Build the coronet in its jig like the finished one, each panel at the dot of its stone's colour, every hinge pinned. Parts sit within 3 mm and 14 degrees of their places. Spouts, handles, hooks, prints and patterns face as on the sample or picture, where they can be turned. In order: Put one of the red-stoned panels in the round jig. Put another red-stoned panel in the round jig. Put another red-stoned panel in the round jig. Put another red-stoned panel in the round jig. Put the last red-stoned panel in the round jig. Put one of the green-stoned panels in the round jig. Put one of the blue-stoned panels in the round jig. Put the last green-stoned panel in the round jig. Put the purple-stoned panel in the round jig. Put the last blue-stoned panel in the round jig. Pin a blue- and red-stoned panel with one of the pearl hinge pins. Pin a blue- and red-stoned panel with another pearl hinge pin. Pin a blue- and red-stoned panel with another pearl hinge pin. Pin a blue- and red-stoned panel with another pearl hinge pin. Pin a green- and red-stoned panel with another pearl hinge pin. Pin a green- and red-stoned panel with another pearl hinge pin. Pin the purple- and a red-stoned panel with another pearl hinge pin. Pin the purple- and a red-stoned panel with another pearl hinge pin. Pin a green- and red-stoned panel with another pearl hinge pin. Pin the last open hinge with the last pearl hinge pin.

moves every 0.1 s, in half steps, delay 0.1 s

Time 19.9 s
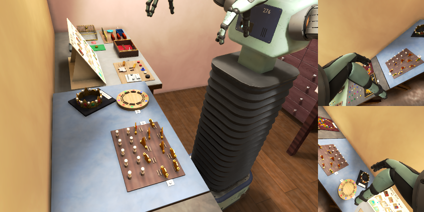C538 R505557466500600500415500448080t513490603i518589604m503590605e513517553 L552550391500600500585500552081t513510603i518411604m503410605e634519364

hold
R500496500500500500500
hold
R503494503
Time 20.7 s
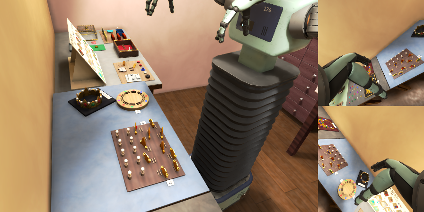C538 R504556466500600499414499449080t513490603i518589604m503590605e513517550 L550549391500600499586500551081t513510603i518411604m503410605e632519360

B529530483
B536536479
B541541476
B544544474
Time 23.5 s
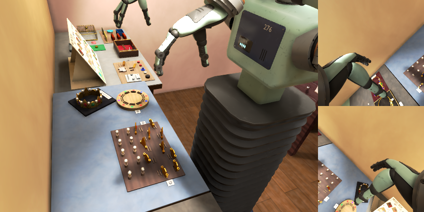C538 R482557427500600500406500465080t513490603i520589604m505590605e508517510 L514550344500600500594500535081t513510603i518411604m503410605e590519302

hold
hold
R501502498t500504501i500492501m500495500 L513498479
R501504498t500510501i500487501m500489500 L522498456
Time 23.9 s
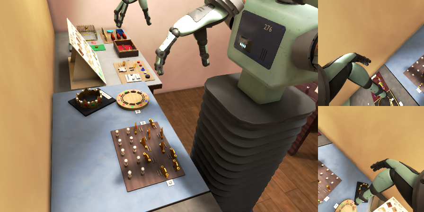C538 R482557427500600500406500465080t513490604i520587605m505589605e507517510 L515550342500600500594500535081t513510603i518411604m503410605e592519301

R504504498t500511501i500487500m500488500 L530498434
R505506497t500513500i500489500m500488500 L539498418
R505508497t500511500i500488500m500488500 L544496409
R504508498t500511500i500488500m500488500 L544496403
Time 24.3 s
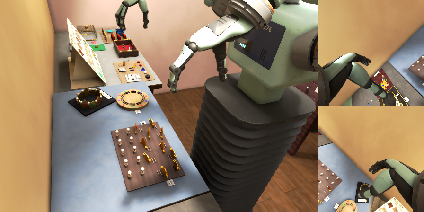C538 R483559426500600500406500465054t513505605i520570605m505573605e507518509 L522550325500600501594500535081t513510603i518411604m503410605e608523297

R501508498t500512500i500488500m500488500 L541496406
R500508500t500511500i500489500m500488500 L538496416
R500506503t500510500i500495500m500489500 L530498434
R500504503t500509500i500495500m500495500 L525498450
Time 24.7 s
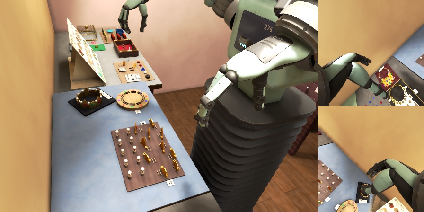C538 R483561425500600500406500465027t513518605i520557605m505558605e506519509 L530550306500600501594500535081t513510603i518411604m503410605e623524298

Rt500504500i500498500m500496500 L514496475
Ri500499500m500499500 L505496494
Rt500504499i500497499m500496499
Rt500502500i500499500m500499500
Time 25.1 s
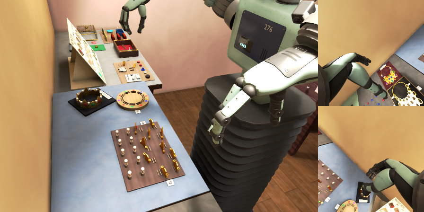C538 R483562425500600500406500465019t513523605i520555605m505555605e506519509 L532550302500600500594500535081t513510603i518411604m503410605e625524299

hold
hold
R503496503 L502494504
R505494504 L503494505
hold
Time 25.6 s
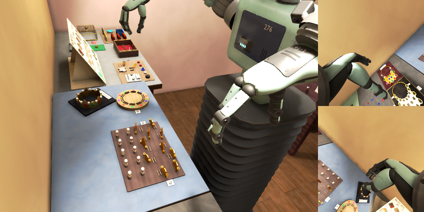C538 R483561425500600500406500465017t513524605i520554605m505554605e506519509 L532550302500600500594500535081t513510603i518411604m503410605e625524299

L502496504
hold
hold
hold
R504500498497500497500
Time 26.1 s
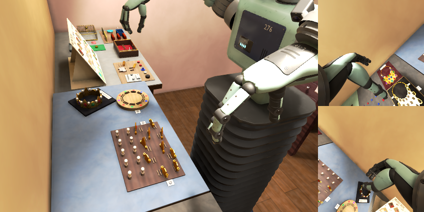C538 R483561426500600500406500465017t513524605i520554605m505554605e506519509 L532549303500600500594500535081t513510603i518411604m503410605e625524299

R508506491494498495500 L503496503
R513512482489498488500e494510495
R518518470483496483500e491514492
R525522461477496478500e490518494
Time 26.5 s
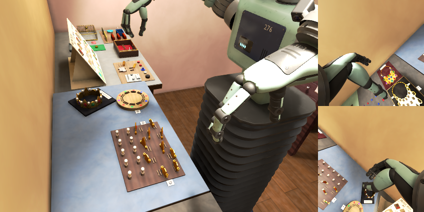C538 R485564421509599492407505463017t513524605i520554605m505554605e505521508 L532549303500600500594500535081t513510603i518411604m503410605e625524299

R532524454471498470500e487526494
R538524446464500462500e485534493
R545520438458502454500e484542491
R550514432453504447500e484544491
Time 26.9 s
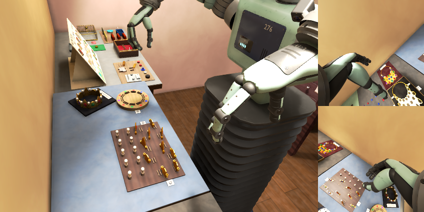C538 R494570407535588468411521460017t513524605i520554605m505554605e502528506 L532549303500600500594500535081t513510603i518411604m503410605e625524299

R550502430448510437500e484552491
R547488430445516426500e485556493
R537472432441522418500e487564494
R519460438438528410500e490570494
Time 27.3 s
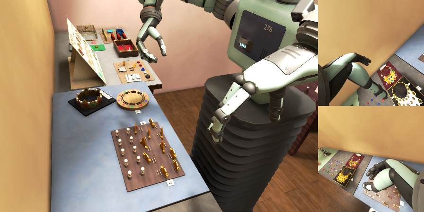C538 R505566390565540435425549455017t513524605i520554605m505554605e498539504 L532549303500600500594500535081t513510603i518411604m503410605e625524299

R493450449436534400500e494580495
R463444463436540390500e497582495
R436446479435546376500
R421448493438546357500
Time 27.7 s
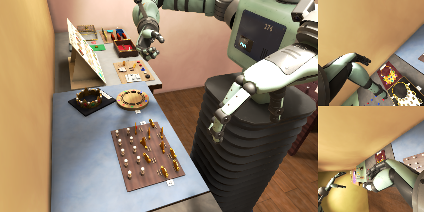C538 R497552380538455419463573442017t513524605i520554605m505554605e497556502 L532550303500600500594500535081t513510603i518411604m503410605e625524299

R421458503443536348500e502550483
R428478510446524345500e501540480
R437498512446518348500e500530479
R443520514446516351500e498524477
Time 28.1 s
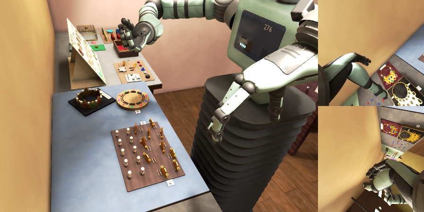C538 R477547382448434446526548416017t513524605i520554605m505554605e498564498 L532549303500600500594500535081t513510603i518411604m503410605e625523299

R445544521443520354500e500526479
R450566528442526358500e501528480
R457584537443534364500e504530483
R471596543445542374500e506530484
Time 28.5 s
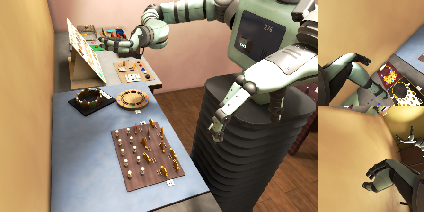C538 R464563389403505478520475405017t513524605i520554605m505554605e498570494 L532549303500600500594500535081t513510603i518411604m503410605e625524299

R488600545448548382500e507530485
R505600546453552392500e507530485
R519594545460554405500e507528485
R529584543468556417500e506526487
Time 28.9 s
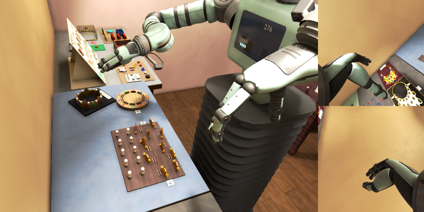C538 R465588399432573496453452426017t513524605i520554605m505554605e500576492 L532549303500600500594500535081t513510603i518411604m503410605e625524299

R536572541475554428500e508524488
R538560538480550441500e508522488
R539550534485548450500e508520488
R539540531490544457500e506518490
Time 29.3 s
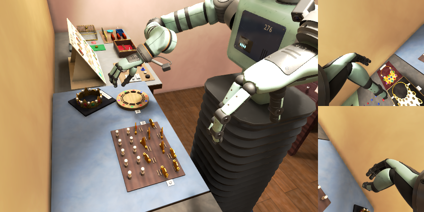C538 R474603407472596501413474459017t513524605i520554605m505554605e502582490 L532549303500600500594500535081t513510603i518411604m503410605e625524299

R535530527493536465500e507516492
R529524525495530472500e505514494
R524518521497526479500
R521512515499522483500
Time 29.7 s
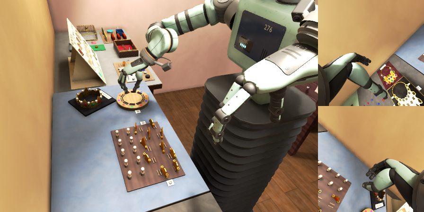C538 R481610412494600500402494482017t513524605i520554605m505554605e503585489 L532549303500600500594500535081t513510603i518411604m503410605e625524299

R516508512499516489500
R511504509500510494500
R506500508500506497500
R503498505
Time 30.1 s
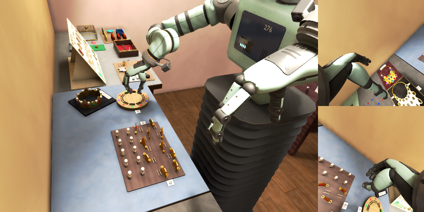C538 R484611414499600500400499491017t513524605i520554605m505554605e503585488 L532549303500600500594500535081t513510603i518411604m503410605e625524299

hold
hold
R502508501
R502524501
R500548503
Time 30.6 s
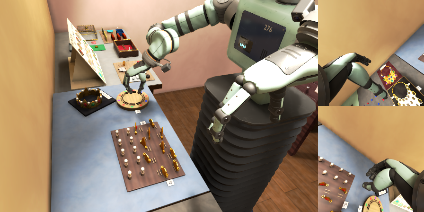C538 R484613413500600500400500492017t513524605i520554605m505554605e504587489 L532549303500600500594500535081t513510603i518411604m503410605e625524299

R500572503
R500590503498498499500
R503596503
R503588503500500500500
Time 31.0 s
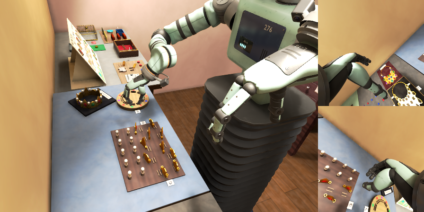C538 R484630413501600500400501491017t513524605i520554605m505554605e509595491 L532549303500600500594500535081t513510603i518411604m503410605e625524299

R502572504
R503552503
R502534501
R500516503
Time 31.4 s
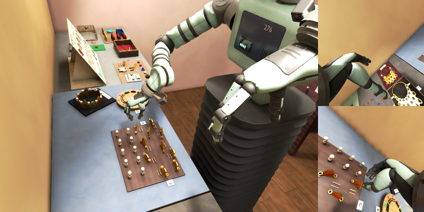C538 R484645413501600500400501491017t513524605i520554605m505554605e512599491 L532549303500600500594500535081t513510603i518411604m503410605e625524299

hold
hold
hold
hold
R503512503t500505500i500495500m500495500
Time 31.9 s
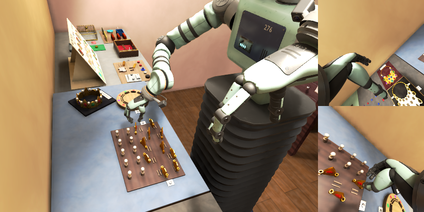C538 R484647414500600500400500491017t513524605i520554605m505554605e513599491 L532549303500600500594500535081t513510603i518411604m503410605e625524299

R503526503
R502526501t500506500i500494500m500494500
R502522501t500505500i500494500m500494500e500500497
R503512503t500505500i500494500m500494500
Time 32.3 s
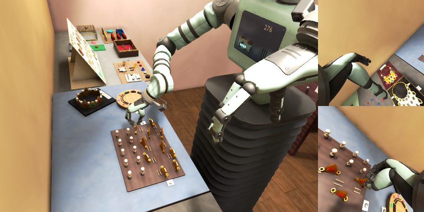C538 R484652414500600500400500491006t513529605i520549606m505549606e513600490 L532549303500600500594500535081t513510603i518411604m503410605e625524299

R500504503t500505500i500494500m500494500
Rt500502499i500498499m500499499
Rt500506497i499497498m500498498
Rt501509497i499497498m500497498
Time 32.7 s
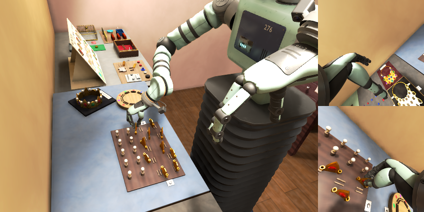C538 R484654414500600500400500491001t513531605i520545606m505545606e513600490 L532549303500600500594500535081t513510603i518411604m503410605e625524299

hold
Ri499496499
hold
hold
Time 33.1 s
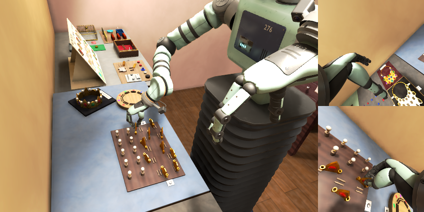C538 R484654414500600500400500491000t513533605i520545606m506545606e513600490 L532549303500600500594500535081t513510603i518411604m503410605e625524299

R502496501
R502482504
R502466510
R504458530499496502500
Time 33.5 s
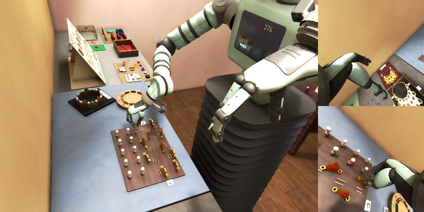C538 R484651414500600500400500491000t513532605i520545606m506545606e513600491 L532549303500600500594500535081t513510603i518411604m503410605e625524299

R503456555499494502500
R505466580499492502500
R508478599500488503500e509456600
R508486604500486503500e516446604
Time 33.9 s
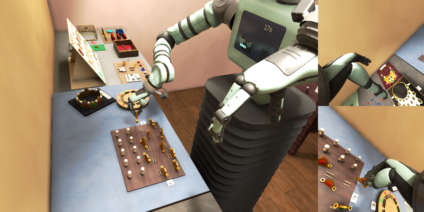C538 R485644427499600499401499486000t513532605i520545606m506545606e514593509 L532549303500600500594500535081t513510603i518411604m503410605e625524299

R508492604500484503500e526442604
R508498604500484503500e534436598
R506500603499486502500
R508502602499486502500
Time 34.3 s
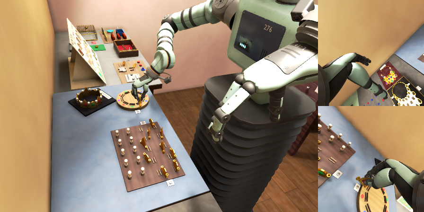C538 R486643450496600499404496474000t513532605i520545606m506545606e522579531 L532549303500600500594500535081t513510603i518411604m503410605e625524299

R509506597502488501500
R506508585502490501500
R505512568499494502500
R503518539
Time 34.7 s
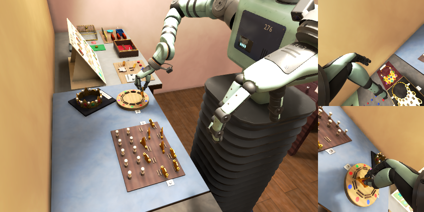C538 R488644470495600498406495466000t513532605i520545606m506545606e531566543 L532549303500600500594500535081t513510603i518411604m503410605e625524299

R503522515
R502514504501500498500
hold
hold
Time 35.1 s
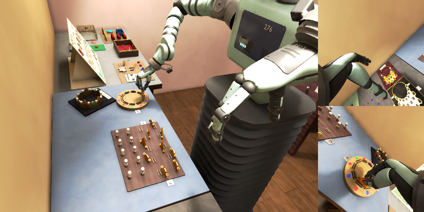C538 R488648474496600498406495465000t513532605i520545606m506545606e532567543 L532549303500600500594500535081t513510603i518411604m503410605e625524299

hold
hold
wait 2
R500498500
hold
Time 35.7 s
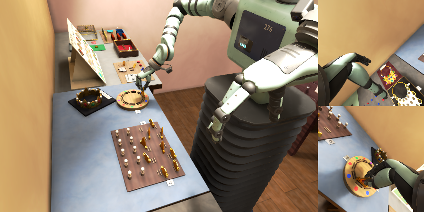C538 R488648473496600498406495465000t513532605i520545606m506545606e532568543 L532549303500600500594500535081t513510603i518411604m503410605e625524299

R501496498
hold
hold
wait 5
R502498501504500495500
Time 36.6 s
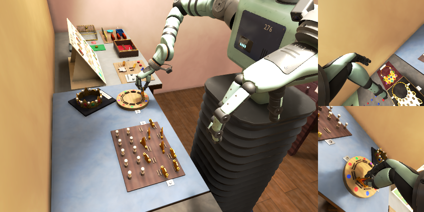C538 R488648473496600498406495465000t513532605i520545606m506545606e532568543 L532549303500600500594500535081t513510603i518411604m503410605e625524299

R502500501507500492500m499495498
R502504501505500494500
R503506500
R503506500
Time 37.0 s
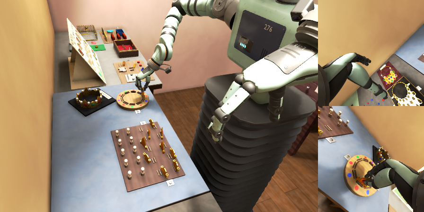C538 R488649473500600502406500465000t513532605i520545606m505545606e530568542 L532549303500600500594500535081t513510603i518411604m503410605e625524299

R502504501
hold
hold
R502498501
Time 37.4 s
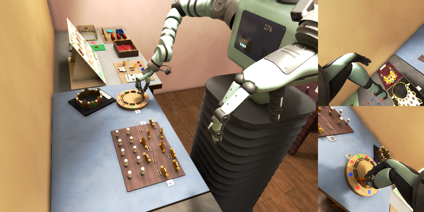C538 R488651473500600502406500465000t513532605i520545606m505545606e530569542 L532549303500600500594500535081t513510603i518411604m503410605e625524299

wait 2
R502500501t501504499i500498499m500498499
Rt501500500i500499500m500499500
Rt500499500i500501500m500501500
Rt500498500i500502500m500502500
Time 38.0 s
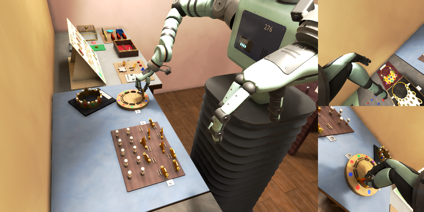C538 R488651473500600502406500465001t513531605i520546606m505545606e530569542 L532549303500600500594500535081t513510603i518411604m503410605e625524299

Rt500498500i500503500m500503500
R502498501t500497500i500503500m500503500
R503494500t500492500i500508500m500508500
R503488500i500509500m500509500
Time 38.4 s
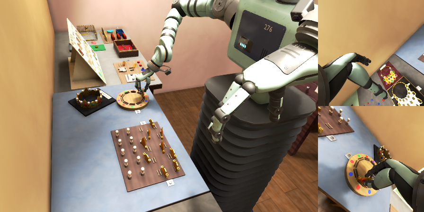C538 R488651473500600502406501465007t513528605i520549606m505548606e530569542 L532549303500600500594500535081t513510603i518411604m503410605e625524299

R503476497
R503464490m500504499e490476499
R507458464500502500500
R511460435498506499500
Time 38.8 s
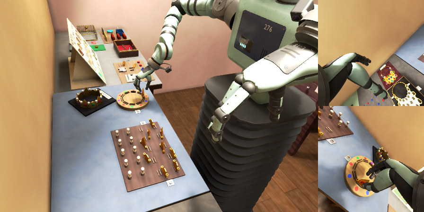C538 R488645471500600502406500465022t513522605i520557606m505557605e528566541 L532549303500600500594500535081t513510603i518411604m503410605e625524299

R516470414498508499500
R518480399500508500500
R517488394499510502500
R519494392499512502500e460578405
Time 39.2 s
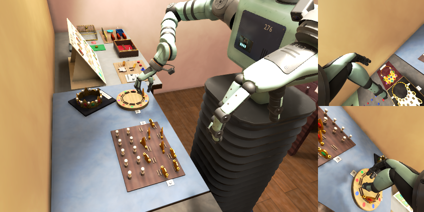C538 R491640451500600501404501471022t513522605i520557606m505557605e519581528 L532549303500600500594500535081t513510603i518411604m503410605e625524299

R519496392500512500500e464570395
R519498395500510500500e476566390
R519502395499510502500e486560388
R519506398499510502500e494550390
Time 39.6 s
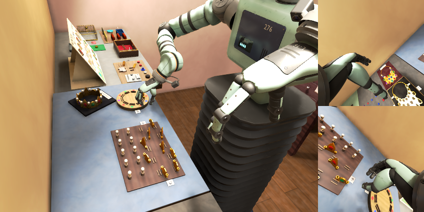C538 R495640427501600501402501480022t513522605i520557606m505557605e513595503 L532549303500600500594500535081t513510603i518411604m503410605e625524299

R516512414499508502500e501536406
R513516432499504502500
R510522458
R504522483497502500500
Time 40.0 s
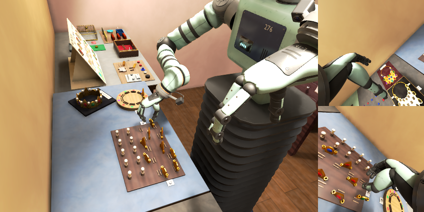C538 R498644409500600501401500485022t513522605i520557606m505557605e514602487 L532549302500600500594500535081t513510603i518411604m503410605e625524299

R501512496
R502502501
hold
hold
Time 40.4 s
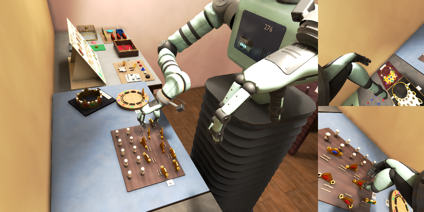C538 R498647407500600500401500486022t513522605i520557606m505557605e515602486 L532549303500600500594500535081t513510603i518411604m503410605e625524299

hold
hold
hold
R500498506
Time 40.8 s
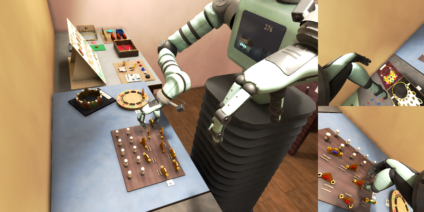C538 R498647407500600500401500486022t513522605i520557606m505557605e515602486 L532549303500600500594500535081t513510603i518411604m503410605e625524299

hold
hold
hold
R500512503t500505499i500495499m500498500
R502526504500498500500t500507499i500493499m500496500
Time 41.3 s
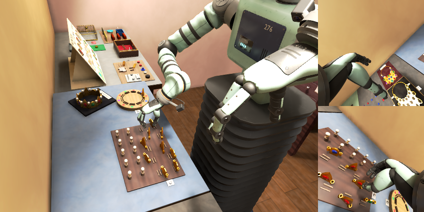C538 R498647408500600500401500486022t513522605i520557606m505557605e515603486 L532549303500600500594500535081t513510603i518411604m503410605e625524299

R502528504
R500522503t500504500i500495500m500496500
R500514503t500503500i500496500m500496500
R502504501t500503500i500496500m500496500
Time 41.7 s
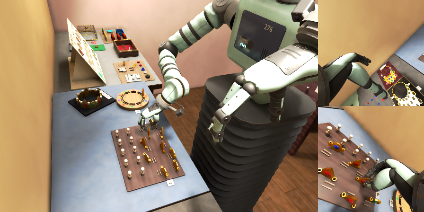C538 R498653408500600500401500485010t513529604i520549605m505553605e516603486 L532549303500600500594500535081t513510603i518411604m503410605e625524299

Rt500504500i500495500m500496500
Ri500495500m500496500
R500498503t499504500i499495500m500496500
Rt500499500i499500500m500495500
